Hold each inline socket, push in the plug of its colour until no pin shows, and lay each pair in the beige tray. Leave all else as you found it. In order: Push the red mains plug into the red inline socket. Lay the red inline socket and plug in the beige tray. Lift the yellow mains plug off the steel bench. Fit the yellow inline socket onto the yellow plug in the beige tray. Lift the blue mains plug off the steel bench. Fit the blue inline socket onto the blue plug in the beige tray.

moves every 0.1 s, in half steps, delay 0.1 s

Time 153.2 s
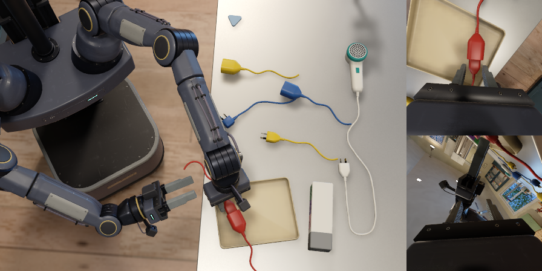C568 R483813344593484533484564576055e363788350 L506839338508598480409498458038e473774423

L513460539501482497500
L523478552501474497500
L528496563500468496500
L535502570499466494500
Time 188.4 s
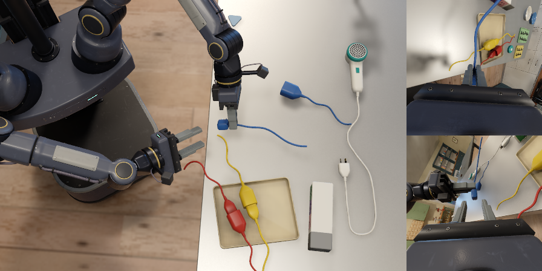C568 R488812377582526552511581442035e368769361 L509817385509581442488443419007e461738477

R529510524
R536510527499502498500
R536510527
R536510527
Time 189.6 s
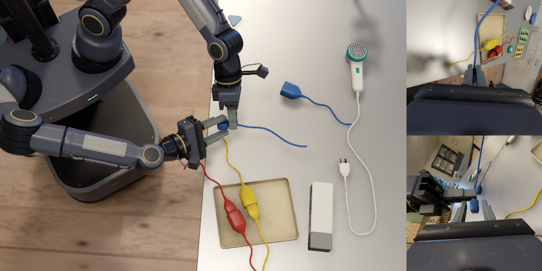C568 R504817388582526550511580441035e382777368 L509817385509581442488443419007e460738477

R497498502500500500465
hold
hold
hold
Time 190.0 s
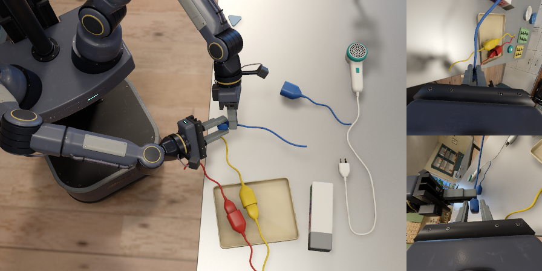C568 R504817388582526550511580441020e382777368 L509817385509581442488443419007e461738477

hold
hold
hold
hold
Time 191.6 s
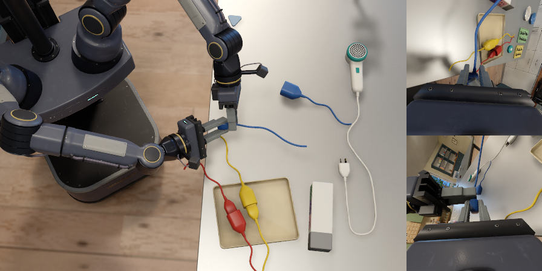C568 R504817388582526550511580441019e382777368 L509817386509580441488442419023e460738478

L492454533
R497496499497500499500 L491444541502500499500
R496496498495500496500 L492444543
R495496496489498493500 L499456540503502498500
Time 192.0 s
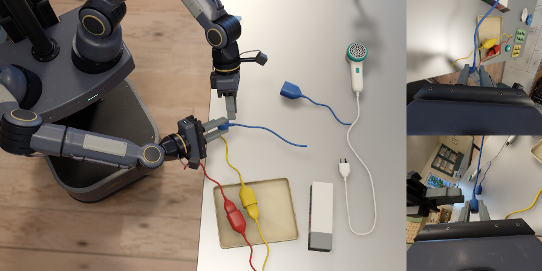C568 R504817388582526550511580441019e382777368 L508808391509581442488443419023e454735482

R492498495482496490500 L507474533504502495500
R490496492475496487500e494492499 L514494526506502494500
R488494489471494483500 L518510522506502491500
R489492486465492482500 L522518519506502491500
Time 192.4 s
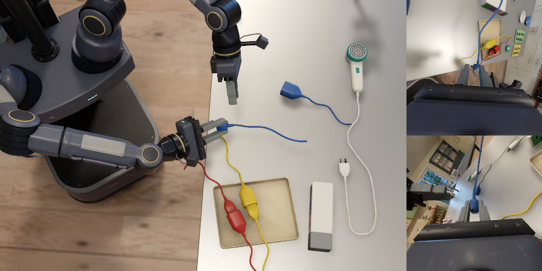C568 R503816387583527549517571432019e380776367 L510803398511582444485445418023e449733484

R489494486465492482500 L522520519506502491500
R488492489465492482500 L522518519508504490500
R488492489465492482500 L522518519508504490517
R488494489465492482500 L521518518508502490500
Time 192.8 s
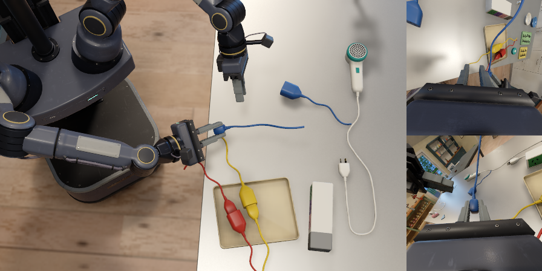C568 R502815384584528547529550418019e378775365 L515807402515584447480450415023e451733484

R488494489466492484500 L521518518508502490535
R488494489466492484500 L521518518507504493500
R487494487465492482500 L522518519507504493539
R487494487463492483500 L522518519508502490500
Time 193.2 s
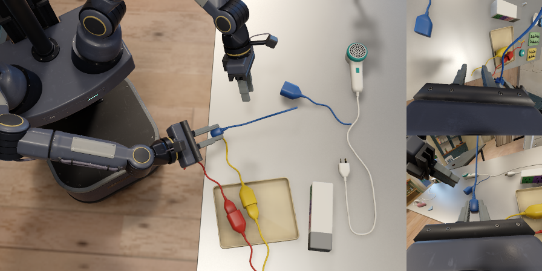C568 R500814381585530544538524411019e375774363 L520811406519585452476456413042e453734483

R488492489464492485500 L522518519508502490500
R488492489464492485500 L522518519508502490500
R490494488464490485500 L523518518509502492500
R490494488464490485500 L521518518509504492500
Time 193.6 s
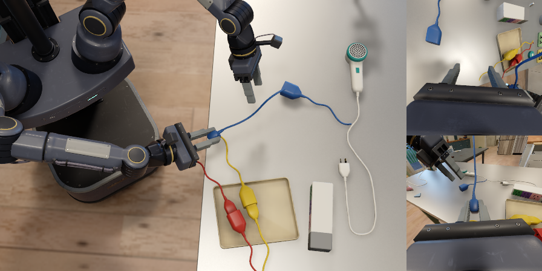C568 R498814378586531541545496411019e372774361 L525815410524587456471463412066e455735482

R488494489464490485500 L521518518507504493500
R488494489464492485500 L522518519507504493500
R487492487464492485500 L522516519509502492500
R488492489464490485500 L522518519509502492500
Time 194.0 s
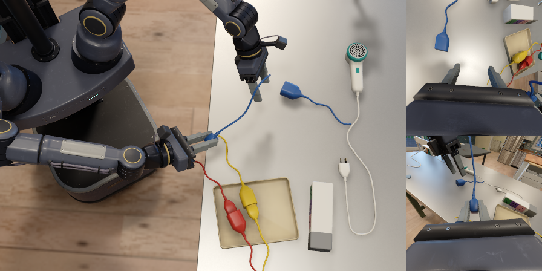C568 R496813376586532539549469419019e370774360 L530819413527588460467470411066e458737481

R488492489464490485500 L521518518508502490500
R488496489465490486500 L523518518508504490500e517510501
R488494489464490487500 L522516519509504492500
R488494489464490487500 L522518519510504494500
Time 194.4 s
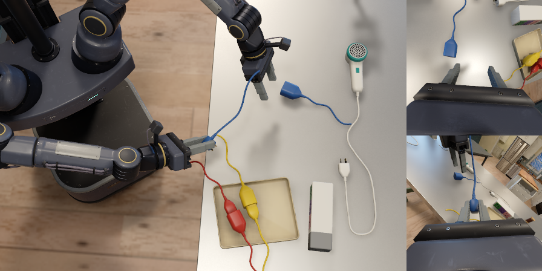C568 R494812373587533537549445433019e367774358 L535824417532588465464477410066e460738481

R489494486464490487500 L521516518509504492500
R489494486465490486500 L521516518509502492500
R488492489463490486500 L521518518509502492500
R488494489464490487500 L521518518507504493500
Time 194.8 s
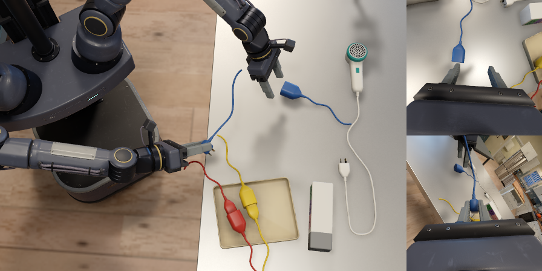C568 R492811370587535534548425454019e364774357 L540828420535589470461485409066e463740480

R487492487464488487500e492494498 L522518519507504493500
R488492489465488489500e490494499 L523518521510502494500
R488494489465490489500 L521516518510502494500
R491494489468490490500 L520514516508502495500
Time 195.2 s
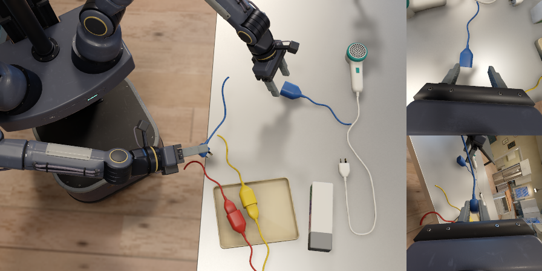C568 R490810368588536532544412479019e362773356 L545832424539589475458493410066e466742478

R489494490470492490500 L516512514508504495500
R491496494480494494500 L511508510
R493496497485496495500 L507504507502502496500
L501502506501500497500
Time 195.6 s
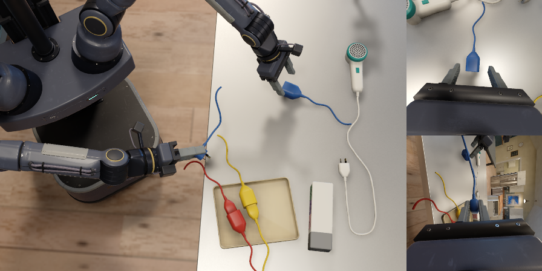C568 R489809366588537529539408501019e360773355 L549835427541589479456499410066e468744477

hold
R497498499
L497496499
hold
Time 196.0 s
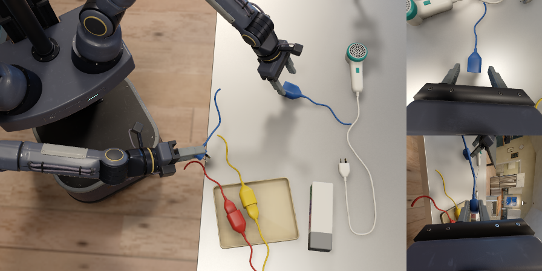C568 R489809365588537529538408504019e360773355 L550836427542588479456500410066e468744477

hold
hold
L500496500
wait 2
L496498500
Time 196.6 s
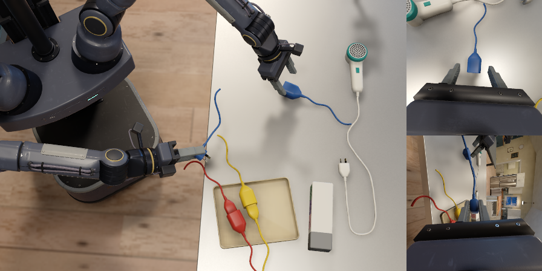C568 R489809365588537529538408504019e360773355 L550835427542588479456500410066e468744477

hold
L497500499
L500506500
L502516499
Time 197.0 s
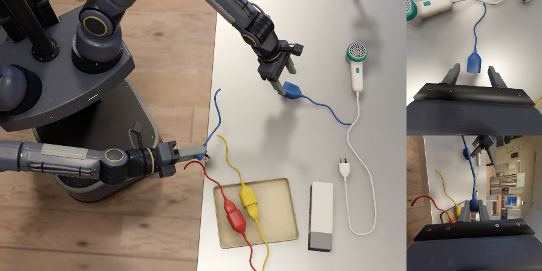C568 R489809365588537529538408504019e360773355 L550835427542588479456500410066e468744477

L503528498
L504536495
L504540495501500502500
L505536497
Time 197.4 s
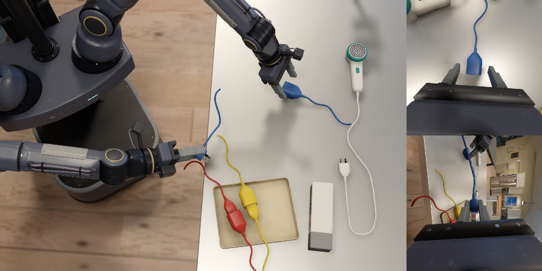C568 R489809365588537529538408504019e360773355 L551841426542588479456500410066e471746475

L502524499
L500512500
hold
hold
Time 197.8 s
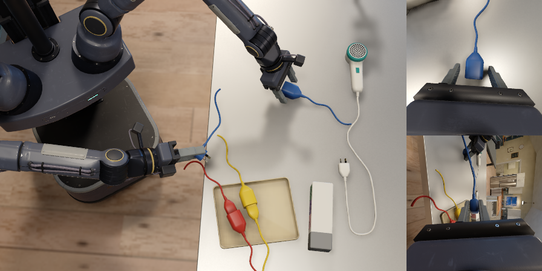C568 R489809365588537529538408504019e360773355 L552847426541589480456500410066e474749473

L498498501500498500460
L497498499500498500460
L497498499500500500460
L497496502
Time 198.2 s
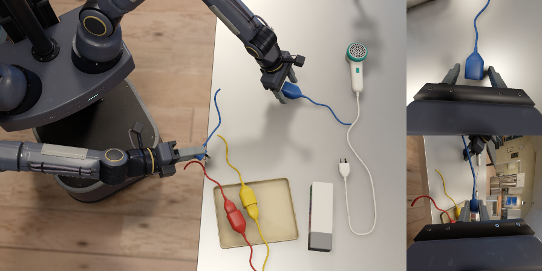C568 R489809365588537529538408504019e360773355 L552847426541589480456500410066e475749473

L497496502499500498460
L498496501499500498460
L498498501
hold
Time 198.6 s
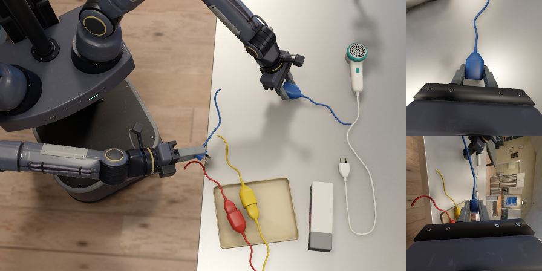C568 R489809365588537529538408504019e360773355 L552847426542589480456500410039e474749473

hold
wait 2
L497488499
L497478499
R497498502 L495460496500500500500
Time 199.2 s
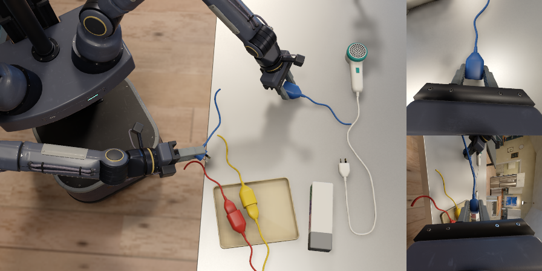C568 R489809365588537529538408504019e360773355 L552846426542589480456500410039e474749473

R499496506 L492446491499500503500
R505496511 L484434475499502506500
R513494518 L475438457499502510500
R520494525 L462444432499504513500
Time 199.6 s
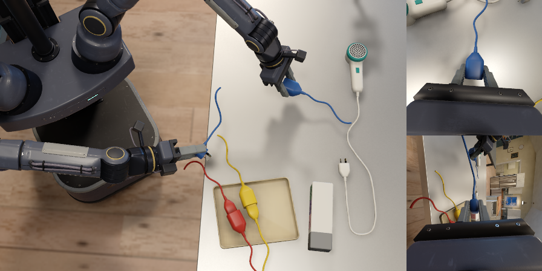C568 R490809367588537529538408504019e360773355 L550836422539590479455498411039e471746475

R526492531 L452450412497504518500
R528490537 L447456404496504519500
R528490537 L447458404497504521500e514514465
R529490539 L445456400497504521500e516518462
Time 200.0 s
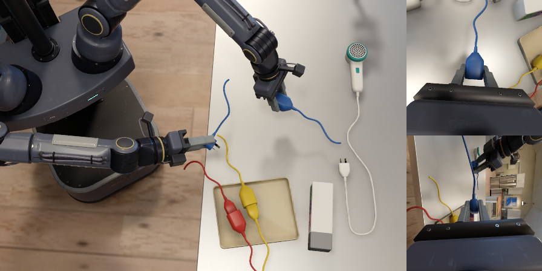C568 R496808373588537529538408504019e366772359 L541826405527593477454491412039e470745470

R530490536 L446456402498504520500
R528492534 L447458404497506518500
R528490537 L445456405496506519500
R525490532 L447460422496504517500
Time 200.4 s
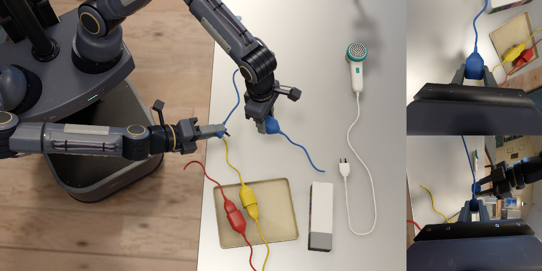C568 R502806380588537529538408504019e372771363 L530817384512596475453483414039e472748461

R518492524 L447464446497502514500
R510496515 L452472473498502508500
R504496510 L461478494
L473486505
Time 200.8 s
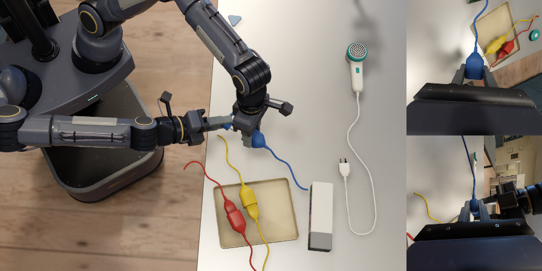C568 R506805385588537529538408504019e377770367 L520811375504596473453478415039e472750454

L481490507
L489496505
L495496503
hold
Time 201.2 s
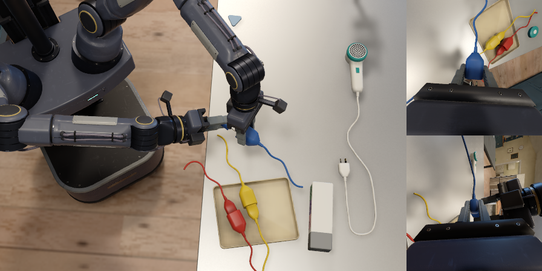C568 R507805385588537529538408504019e377770368 L517810376504596473453478415039e470747456

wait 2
R498498501
R498498501500498500500
R501498502
R502498499499498498500
R503498498499498498500
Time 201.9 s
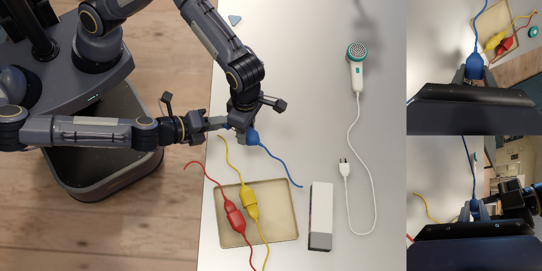C568 R507805385588537530538408504019e378771368 L517810376504596473453478415039e470747456

R505500497
R505500497
R507502496
R509502492
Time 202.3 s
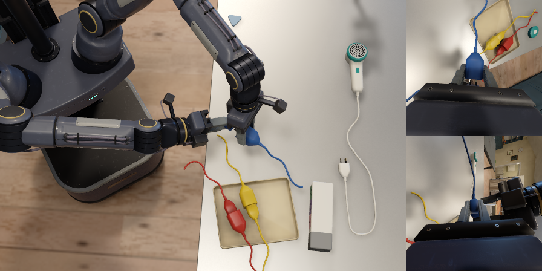C568 R508806384588537530538407505019e379772368 L517810376504596473453478415039e470747456

R509504492
R508504490499502498500
R508502490
R506502491499502498500
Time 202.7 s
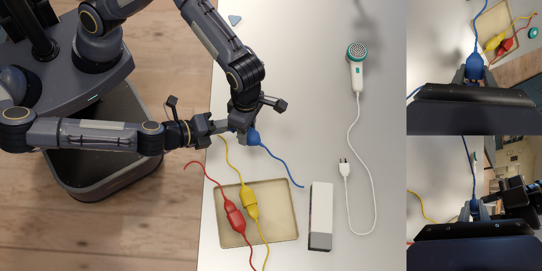C568 R510806383588537531537407505019e381775368 L518810376504596473453478415039e470747456

L494496501501500502500
R500500496 L492496503
hold
hold
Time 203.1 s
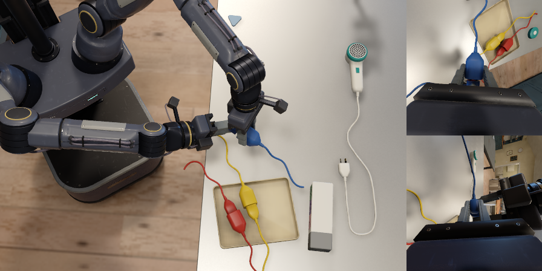C568 R511807382588537531537407505019e381775368 L517810376504596473453478415039e470748456

R505500492499502498500
R507502489
R510504486498504497500
R513504483
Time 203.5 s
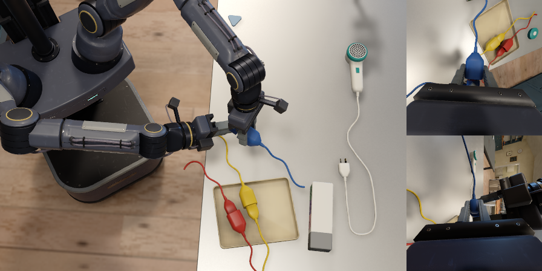C568 R512807382588536531537407505019e382776368 L518810375505596473453478415039e470748456

R513504480498506497500
R515504479498506497500
hold
R508502483
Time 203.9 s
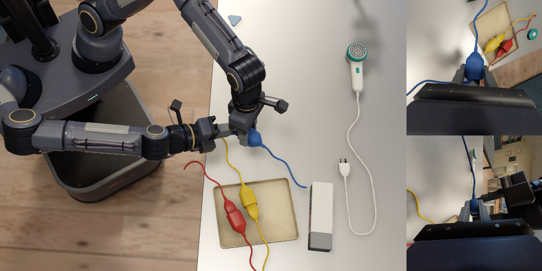C568 R513808381588535531535407506019e383778368 L518810375505596472453478415039e470748456

hold
hold
hold
R500500493
R494498499501504502500
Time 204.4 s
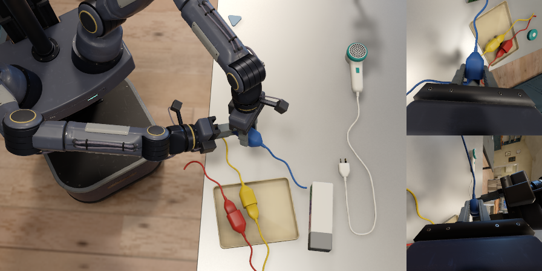C568 R513808381588535531535407506019e383778368 L519810375505596472453478415039e470748456

R490494506502502503500
R488494510502500503500
R489494509
hold
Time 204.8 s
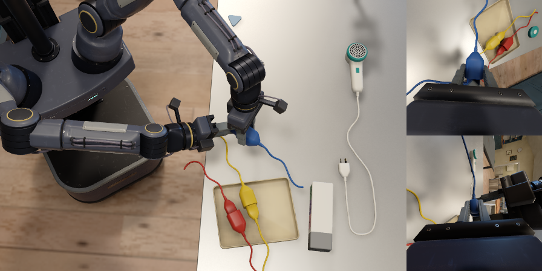C568 R512807382588536530537407505019e382776368 L517810376503596473453478415039e470747456

hold
hold
R497498502500500500500
hold
hold
hold
R497498502
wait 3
R496498500500500500516
hold
hold
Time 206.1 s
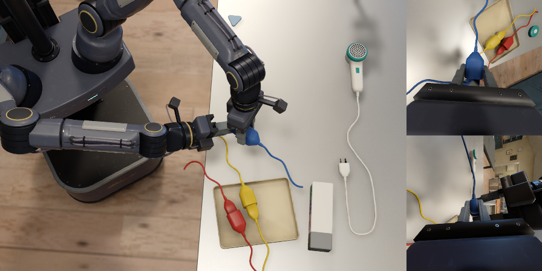C568 R512807382588536530537407505019e382776368 L517810376503596473453478415039e470747456

hold
hold
hold
R496496500
R487492501
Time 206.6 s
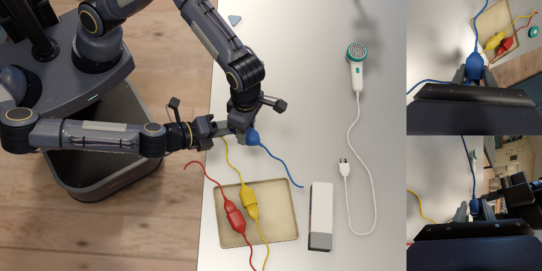C568 R512807382588536530537407505035e382776368 L517810376503596473453478415039e470747456

R476488499
R457482492
R444476483 L497498499
R435472479 L500500496499502498500
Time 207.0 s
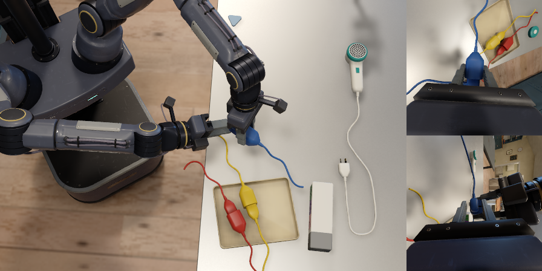C568 R507805381588537530537407505035e378773366 L517810376503596473453478415039e470747456

R436472481501498502500 L504506488500506496500
R450478484 L514514477498512489500
R468486490 L522522463496520486500
R483492496 L530530450496526482500
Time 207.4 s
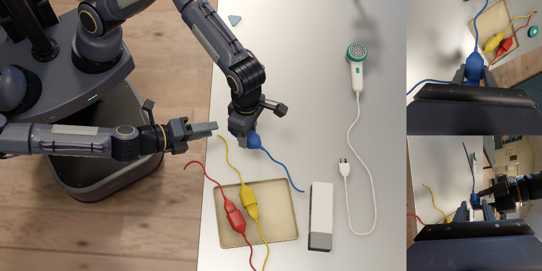C568 R495800377588537530537407504035e366767361 L518811373505596472449479417039e471749454

R493496500 L536534440496530479500
R497498499 L536536437495530477500
L536536437494530475500
L536534437496530474500
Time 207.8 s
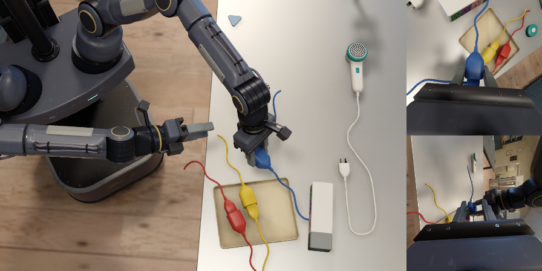C568 R494800377588537531538407504035e364767361 L526819362512594468431485429039e475757446

L534536438498528475500
L530542446499524479500
L525546456497518483500
L518552468498512489500
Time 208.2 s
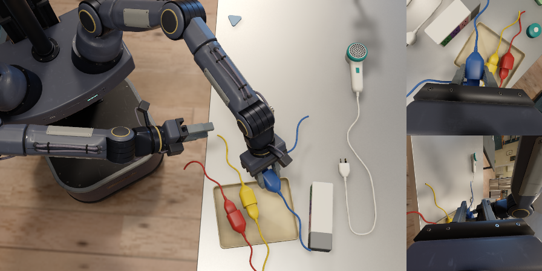C568 R494800377588537531538407504035e364767361 L533827349520591463417496445039e478767436

L514558477499506494500
L508558486
L504550491
L500538496
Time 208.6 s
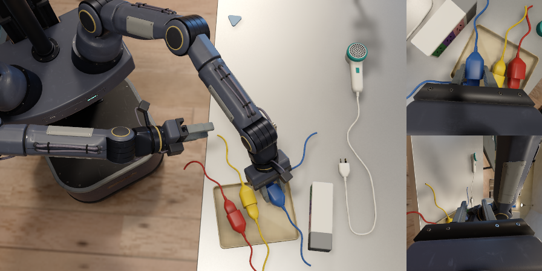C568 R494800377588537531538407504035e364767361 L537839343522589461413499450039e480775431

L499524498
L498514501
L498508501500500500510
L498502501500500500509
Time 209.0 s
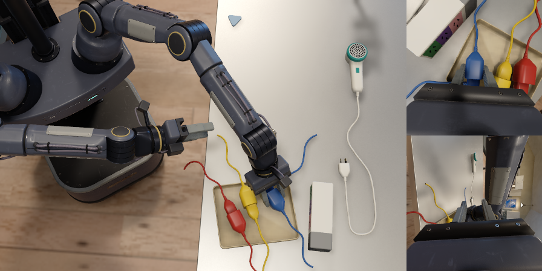C568 R494800377588537531538407504035e364767361 L537846342522589461414499450039e481778430

hold
hold
hold
hold
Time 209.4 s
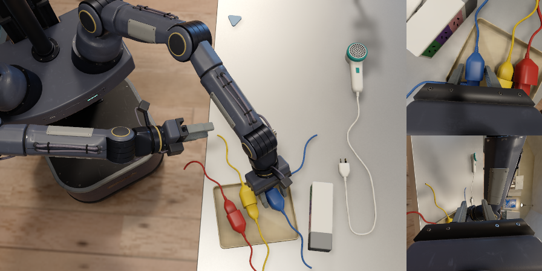C568 R494800377588537531538407504035e364767361 L537846342522589461414499450049e481779430

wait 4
L495490503
L493478507
L490458511
L489442516
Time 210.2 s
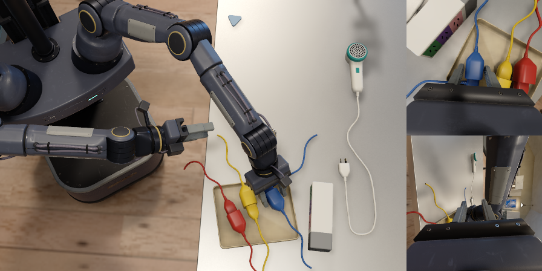C568 R494800377588537531538407504035e364767361 L537845343522589461413499450048e481777430

L482428523
L472420531
L462412541e483434548
L456414546e480436555
